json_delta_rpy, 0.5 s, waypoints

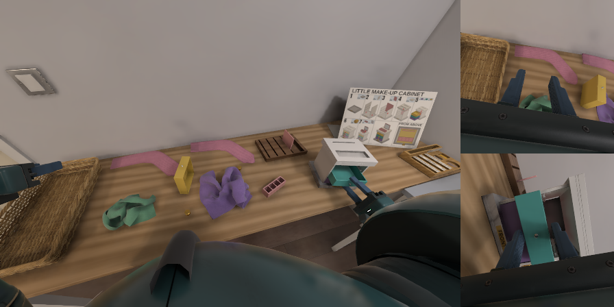R 325 -565 83, 100 -1 -1, 1 0 100, 44. L 465 355 301, 83 -8 -55, -10 -100 0, 38. Base. Head -15 44. Camera 109 -21 587, 70 -19 -69, -26 -97 0

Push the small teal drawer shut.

{"right": {"position": {"x": -22.6, "y": 1.5, "z": 0.0}, "rotation": {"roll": 0.0, "pitch": 0.1, "yaw": 0.0}, "grip": 0.13}, "head": {"pan": 0.1, "tilt": 0.0}}
